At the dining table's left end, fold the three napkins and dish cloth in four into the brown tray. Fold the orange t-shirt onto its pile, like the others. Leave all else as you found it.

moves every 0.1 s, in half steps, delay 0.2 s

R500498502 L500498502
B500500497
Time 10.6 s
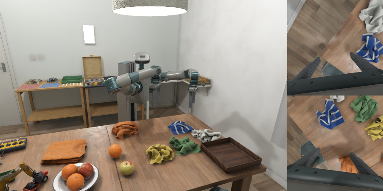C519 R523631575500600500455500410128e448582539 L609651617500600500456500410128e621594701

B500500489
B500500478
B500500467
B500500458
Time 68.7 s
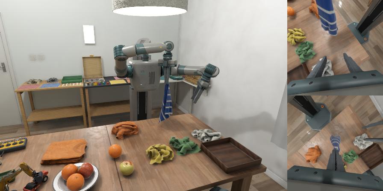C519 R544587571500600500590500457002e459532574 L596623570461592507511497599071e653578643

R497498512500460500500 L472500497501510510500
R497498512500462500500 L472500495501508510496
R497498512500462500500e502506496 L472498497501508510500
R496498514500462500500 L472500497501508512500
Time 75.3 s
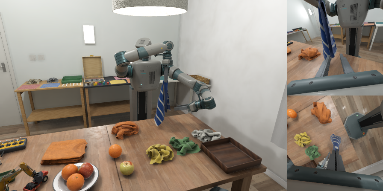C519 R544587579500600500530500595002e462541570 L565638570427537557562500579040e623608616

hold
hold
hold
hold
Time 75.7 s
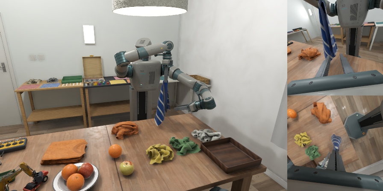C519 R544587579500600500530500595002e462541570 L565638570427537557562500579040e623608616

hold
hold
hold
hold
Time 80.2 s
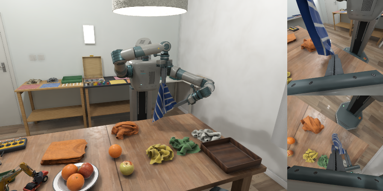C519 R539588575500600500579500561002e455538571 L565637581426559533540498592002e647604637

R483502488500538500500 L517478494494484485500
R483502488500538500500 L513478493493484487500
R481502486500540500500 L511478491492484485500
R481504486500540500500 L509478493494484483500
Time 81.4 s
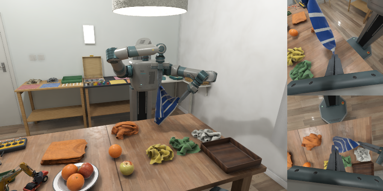C519 R530592566500600500600500493002e445536572 L571626576443582508512498599002e653587642

R478512477500538500500 L507472491500486480500
R476514477500538498500 L507470491498486480500
R477514475500540498500e482502500 L507470491498484480500
R478514477500540500500 L507472491498484480500
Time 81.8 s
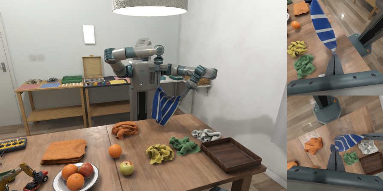C519 R526594562500600500595500470002e442537571 L573621574453588503503498600002e652580641

R480514478498540500500 L507472491498484480500
R481514476498538500500 L507474489498484480500e484456484
R481516476500538500500 L508474487498484480500
R483516476500538500500 L508474487500486480500
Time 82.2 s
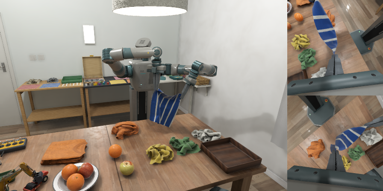C519 R522597557500600499584499445002e438536572 L574616572465594498491499600002e650573639

R483518476500540500500 L508474487502488480500
R485518474500540500500 L506476485504488480500
R485520472500540500500e494506497 L504476482504488478500
R485522472500540500500e496506498 L500476478504488478500
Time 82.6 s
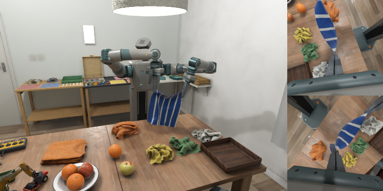C519 R520600553500600500570500429002e436538571 L576613570475597497485499599002e646566635

R485524472498540500500e496508498 L498476478504488478500
R487524470498540500500e496512496 L499476476502488480500
R487526470500540500500e499514494 L499476474502488480500
R489526471500540500500e501514494 L499476472502488480500
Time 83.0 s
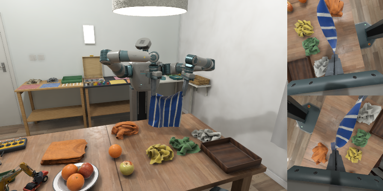C519 R517605547500600499548499412002e435539571 L576608565490599498477499597002e639559629

R489526471500538500500e501514494 L497478473504490480500
R492518481498526500500 L498484482
R495508491 L499492492501496492500
hold
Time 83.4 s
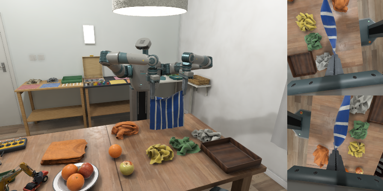C519 R515610542500600500530500405002e435540570 L576605560500600500471500596002e631554624

R502496502500500500500
L500498504
R500498502
hold
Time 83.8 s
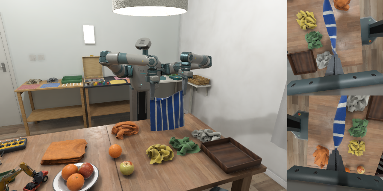C519 R516609542500600499529499404002e435541570 L576605560500600500471500596002e630553624

hold
R500498504
hold
hold
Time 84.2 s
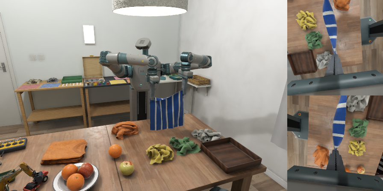C519 R516610542500600500529500404002e435541570 L576605560500600500471500596002e630553623

hold
hold
hold
hold
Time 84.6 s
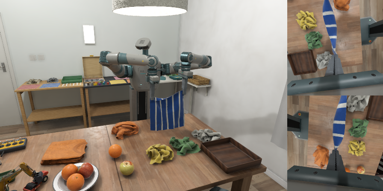C519 R516610542500600500529500404002e435541570 L576605560500600500471500596002e630553624

hold
hold
hold
hold
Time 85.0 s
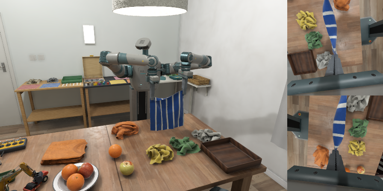C519 R516610542500600500529500404002e435541570 L576605560500600500471500596002e630553624

hold
hold
hold
hold
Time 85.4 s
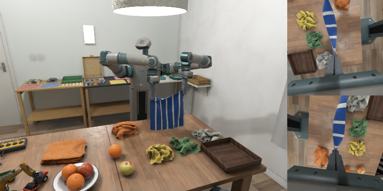C519 R516610542500600500529500404002e435541570 L576605560500600500471500596002e630553624

hold
hold
hold
hold
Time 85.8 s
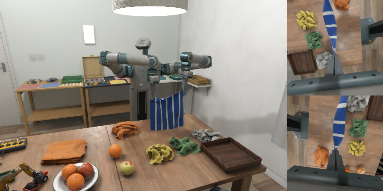C519 R516610542500600500529500404002e435541570 L576605560500600500471500596002e630553624

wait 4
R502498498 L502498498
R509500473 L513498473
R518502446 L524498446
R522504430 L530500431
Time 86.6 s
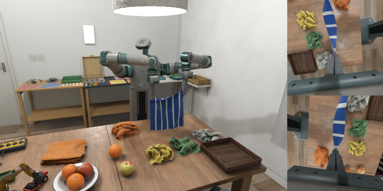C519 R516610539500600500529500404002e436541570 L577605558500600500471500596002e630553623

R522508428500502500500e556520488 L530502431500500500500
R519510438 L527502441
R516510449 L522500452
R512510465 L516500466498500500500
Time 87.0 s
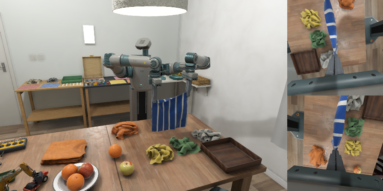C519 R520611528500600501529501404002e444544568 L581606546500600501471499596002e624555618

R507512477 L511502477e481498488
R503516490 L505508491e491502493
R500520500 L502512500
R497526508 L497520506
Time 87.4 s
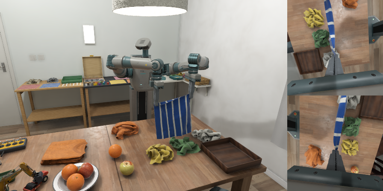C519 R522614522500600500529500404002e448547567 L584606541500600501471499596002e621555616

R497528510 L497528510
R497532512 L496534514
R496532514 L496536516
R494534519e492514495 L494534519
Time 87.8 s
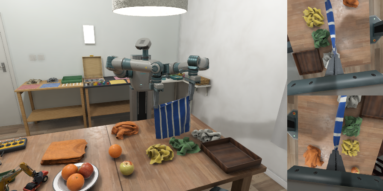C519 R521619524500600500529500404002e446549566 L583611542500600500471500596002e623558617

R493532525e488512497 L491532525
R488532531e484512496 L490532533
R488532537e482514496 L487534541
R487534543e478514498 L487536547
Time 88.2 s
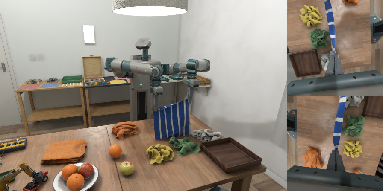C519 R520626528500600500529500404002e443551566 L582618547500600500471500596002e627561618

R487536547e480512498 L486536551
R484536549 L484536551
R485536547 L484538551
R485538547 L484540551
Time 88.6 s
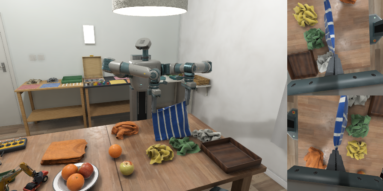C519 R518632536500600500529500404002e439552565 L580625555500600500471500596002e632564622

R487540545 L484540551
R487540547 L484540551e517518512
R485542547 L484542551
R484542549e486514498 L484544551
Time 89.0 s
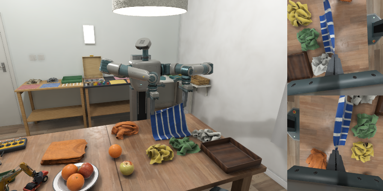C519 R516639542500600500529500404002e435555565 L577632563500600500471500596002e636568624

R484544549 L484546551
R484544549 L484546553
R484544549 L484546553
R484544549 L482548554
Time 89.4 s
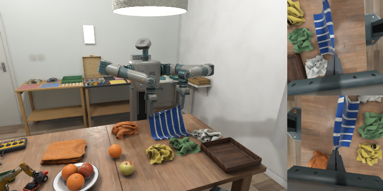C519 R513647551500600500529500404002e432557565 L575640571500600500471500596002e639572627

R484544551502500500500 L482548554
R486546551 L482550556
R486546551e496520496 L483552558
R484546551e498522496 L483554558
